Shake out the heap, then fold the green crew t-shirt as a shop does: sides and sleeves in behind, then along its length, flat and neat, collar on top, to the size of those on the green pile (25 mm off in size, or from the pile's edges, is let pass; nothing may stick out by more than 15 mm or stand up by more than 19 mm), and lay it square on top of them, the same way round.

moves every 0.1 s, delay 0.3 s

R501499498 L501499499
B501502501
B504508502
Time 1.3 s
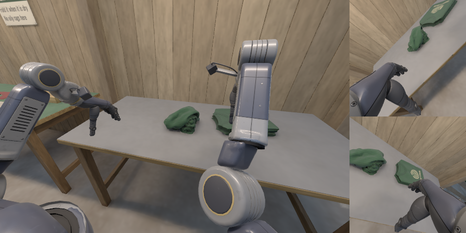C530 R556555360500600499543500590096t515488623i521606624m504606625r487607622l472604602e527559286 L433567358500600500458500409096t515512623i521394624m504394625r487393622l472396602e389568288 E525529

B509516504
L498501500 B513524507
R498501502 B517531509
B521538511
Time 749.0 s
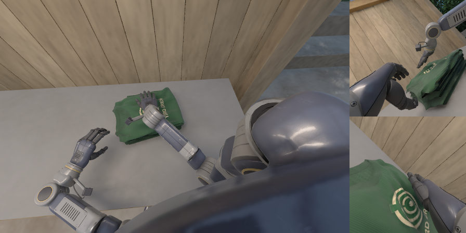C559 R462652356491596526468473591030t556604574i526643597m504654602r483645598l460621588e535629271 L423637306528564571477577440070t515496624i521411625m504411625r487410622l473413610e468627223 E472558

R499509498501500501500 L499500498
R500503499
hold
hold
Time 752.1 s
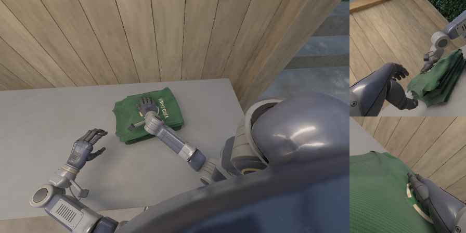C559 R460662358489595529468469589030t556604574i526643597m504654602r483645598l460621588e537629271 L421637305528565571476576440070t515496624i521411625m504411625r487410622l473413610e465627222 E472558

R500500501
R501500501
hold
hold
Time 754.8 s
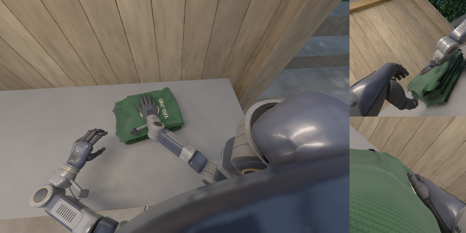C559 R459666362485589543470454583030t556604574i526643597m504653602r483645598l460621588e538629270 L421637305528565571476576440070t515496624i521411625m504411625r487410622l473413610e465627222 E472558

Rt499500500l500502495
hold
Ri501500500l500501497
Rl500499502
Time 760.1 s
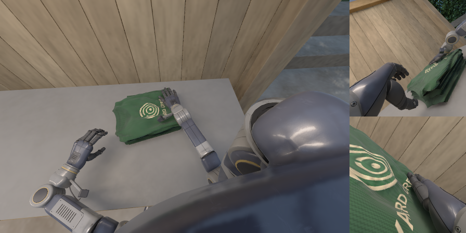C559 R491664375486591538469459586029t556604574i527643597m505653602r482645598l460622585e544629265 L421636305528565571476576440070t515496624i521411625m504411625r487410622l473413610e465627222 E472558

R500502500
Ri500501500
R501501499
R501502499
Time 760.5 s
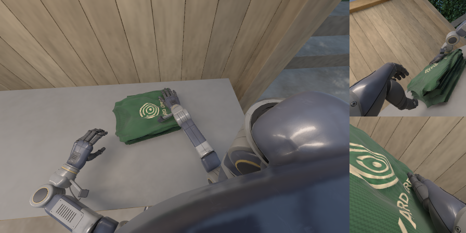C559 R490665375486591538469459586030t556604574i527643597m504654602r482645598l460622585e544629265 L421636305528565571476576440070t515496624i521411625m504411625r487410622l473413610e465627222 E472558

Rr501500500
Ri500500499
R500502499
Ri500499500m500499500r500499500
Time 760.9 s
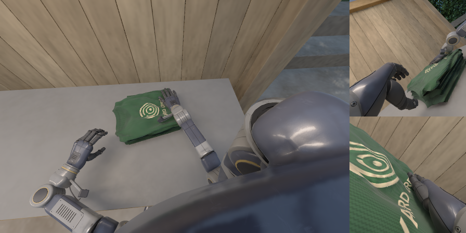C559 R490666375486591539469459586030t556604574i527644596m504654602r482645598l460622585e544629265 L421636305528565571476576440070t515496624i521411625m504411625r487410622l473413610e465627222 E472558

Rt499500500
Ri500499502
Rm501500501
hold
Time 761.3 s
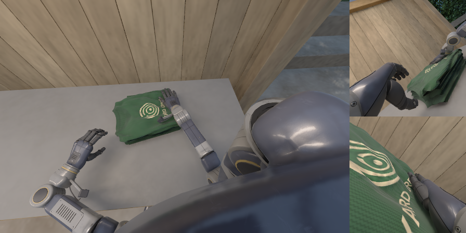C559 R490666375486591539469459586030t556604574i527644595m504654601r482645597l460622585e544629265 L421636305528565571476576440070t515496624i521411625m504411625r487410622l473413610e465627222 E472558

hold
Rt501500500i500498501
R501498499m500499501
R500492499m500498501r500500501 L498500498
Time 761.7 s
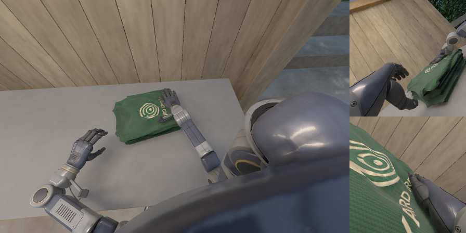C559 R490666375486591539469459586030t555604574i527644596m505654601r482645597l460622585e544629265 L421636305528565571476576440070t515496624i521411625m504411625r487410622l473413610e465627222 E472558

R500486498499500499500t500500501 L496500497501501500500
R498480497m499499500 L494501496501502500500
R493478495499500499500m499501500 L493501495500502500500
R484481490498500499500t501500500i500501500 L491501494500503499500
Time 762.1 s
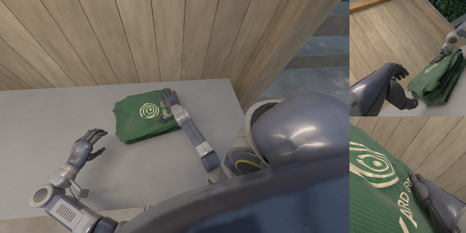C559 R491665375486591538469459586029t556604574i527642597m505653602r482645597l460622585e544629265 L420637305528565571476576440070t515496624i521411625m504411625r487410622l473413610e465627222 E472558

R474484486498500499500t500500499m500501500 L490502494501503499500
R465487482498500499500i500501500 L489502494501503500500
R460490479497500499500t497501500 L490501494501503500500
R459493479497500499500t494502500 L490501494500503500500
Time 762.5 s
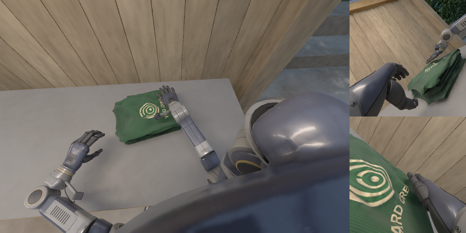C559 R487657373487592536469462587030t556604575i527642597m504653602r482645598l460622585e544629266 L417637303531564571475577441070t515496624i521411625m504411625r487410622l473413610e459628220 E472558

R460496480t498501500 L490502494500503500500
R461499480499499500500t502499500 L490502494501503500500
R462501479t503499500 L490502494501503500500
R462502479 L490502494500503499500
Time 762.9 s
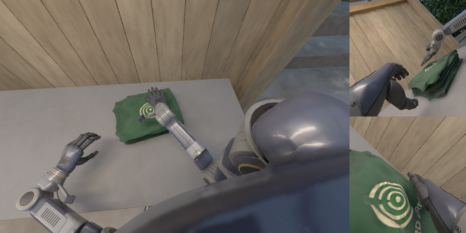C559 R471653364489594533468466588029t554605574i527644597m504654602r482645598l460622585e539629270 L413638301534563570472577443070t515496624i521411625m504411625r487410622l473413610e452629218 E472558

R463504480 L490501494500503499500
R466505482 L490501494501503500500
R471507485 L490501494501502500500
R479511489 L491501495500502500500
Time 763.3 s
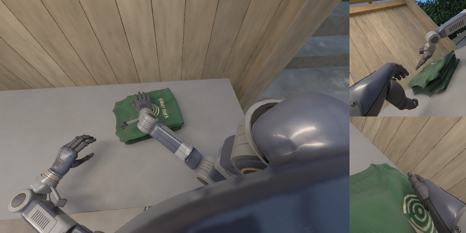C559 R453653356489594532468466588030t555604574i527644597m504654602r482645598l460622585e532628273 L408639299538562568470578445070t515496624i521411625m504411625r487410622l473413610e444629216 E472558

R486515492 L493501496500502500500e485498494
R492516495 L496500496501502500500
R497513497 L498500497
R500507499 L500500499
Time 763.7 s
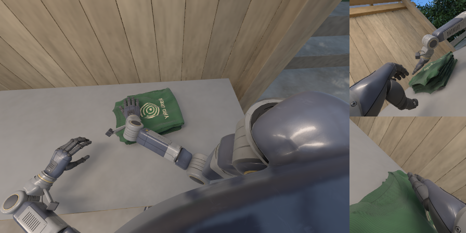C559 R440656349489594532468466588030t555604574i527644597m504654602r482645598l460622585e526627275 L403640296541562567468579447070t515496624i521411625m504411625r487410622l473413610e438628214 E472558

hold
hold
hold
hold
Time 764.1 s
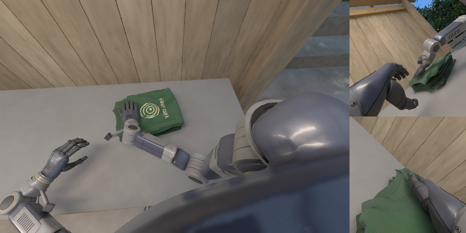C559 R438662348489594532467466588030t555604574i527644597m504654602r482645598l460622585e524627275 L402640295542561567468579448070t515496624i521411625m504411625r487410622l473413610e435627213 E472558

hold
R502500499 L502499500
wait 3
R501500500
R501501500
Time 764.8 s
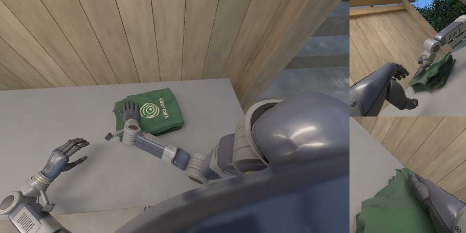C559 R438662348489594532467466588030t555604574i527644597m504654602r482645598l460622585e525627275 L402640295542561567468579448070t515496624i521411625m504411625r487410622l473413610e435627213 E472558

R501502500
hold
R501501500
R501501500
R501501500
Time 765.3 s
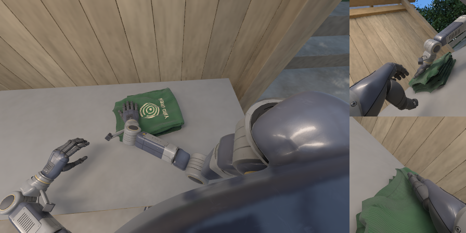C559 R438663348489594532467466588030t555604574i527644597m504654602r482645598l460622585e524627275 L402640295542561567468579448070t515496624i521411625m504411625r487410622l473413610e435627213 E472558

R501501501
R500501502
R500501504m500499500
R500501505
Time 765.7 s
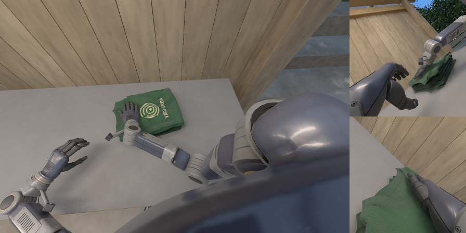C559 R438663348489594532467466588030t555604574i527644597m504654602r482645598l460622585e524627275 L402640295542561567468579448070t515496624i521411625m504411625r487410622l473413610e435627213 E472558

R500501505
R499501504
R499501504
R500501504m501499501
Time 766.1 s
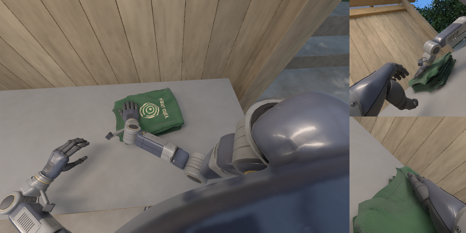C559 R437664350489594532468466588030t555604574i527644597m504653601r482645598l460622585e523627276 L402640295542561567468579448070t515496624i521411625m504411625r487410622l473413610e435627213 E472558

R501502502
R501502501
hold
Rm500499502
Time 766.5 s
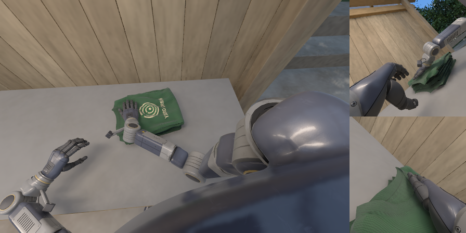C559 R436664352489594533468466588030t555604574i527644597m504654601r482645597l460622585e522626276 L402640295542561567468579448070t515496624i521411625m504411625r487410622l473413610e434627213 E472558

L501499500
hold
Rm501498503
hold
hold
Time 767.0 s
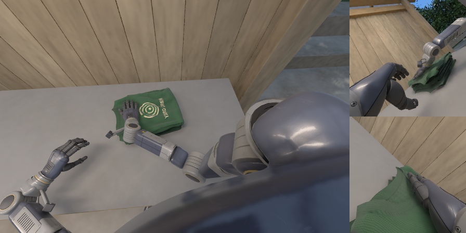C559 R436665352489594533468465588030t555604574i527644597m504654601r482645597l460622585e522626276 L402640296542561567468579448070t515496624i521411625m504411625r487410622l473413610e434627213 E472558

Rr500499500
Rm500497502
hold
Rr500499501
Rm500498503
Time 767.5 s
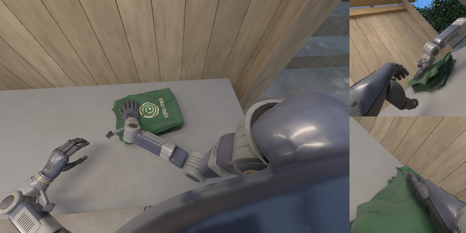C559 R436664352489594533468465588030t555604574i527644597m505654602r482645597l460622585e522626276 L402640296542561567468579448070t515496624i521411625m504411625r487410622l473413610e434627213 E472558

hold
hold
R501494499m500497503r500499502
R500488499498500500500m500497503
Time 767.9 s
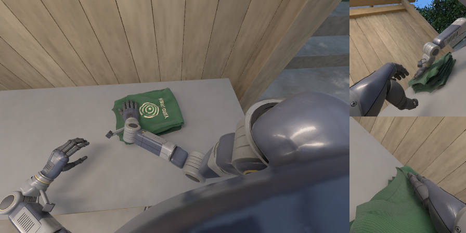C559 R436665352489594533468465588030t555604574i527644597m504654601r482645597l460622585e522626276 L402640295542561567468579448070t515496624i521411625m504411625r487410622l473413610e434627213 E472558

R500485498r500500501
R502483495500501501500m500501500r500501499
R506486483502501502500m500502498
R510490471503500502500
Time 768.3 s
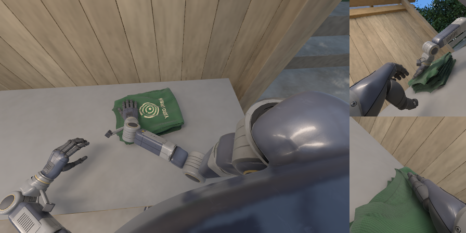C559 R436662351489594532468466588029t555604574i527644597m504652604r483644598l460622585e522626276 L402640295542561567468579448070t515496624i521411625m504411625r487410622l473413610e434627213 E472558

R512493465504499501500m500500499
R513496462504500501500m500499500
R513500461m500503496
R512503461501500501500
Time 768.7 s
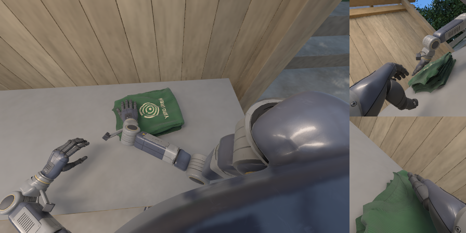C559 R438656345487593534469464588029t555604574i527644597m504651605r483645597l460622585e527627274 L402640295542561567468579448070t515496624i521411625m504411625r487410622l473413610e435627213 E472558

R511505464502500501500
R509507469
R506511479501500500500
R504515489
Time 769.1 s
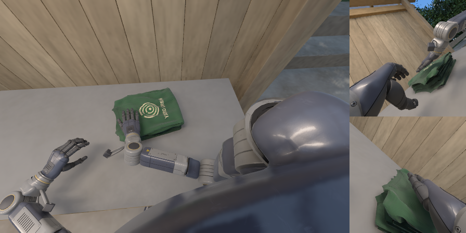C559 R443656328486591538470459586028t555604574i527644597m504650607r482645597l460622585e537629271 L402640295542561567468579448070t515496624i521411625m504411625r487410622l473413610e434627213 E472558

R502516496m500499500
R501514499m500503496
R501508500
Rm500505493l500500501
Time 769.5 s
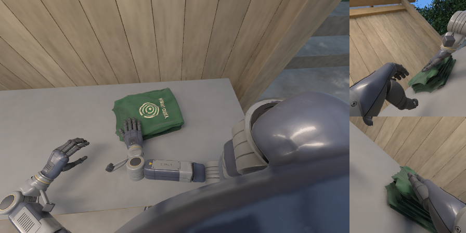C559 R446661319485590540470457585028t555604574i527644597m504650606r482645597l460622585e541629270 L402640296542561567468579448070t515496624i521411625m504411625r487410622l473413610e434627213 E472558

Rm500505494
Rm500504493l500500501
Rm500501497
Rm500500499
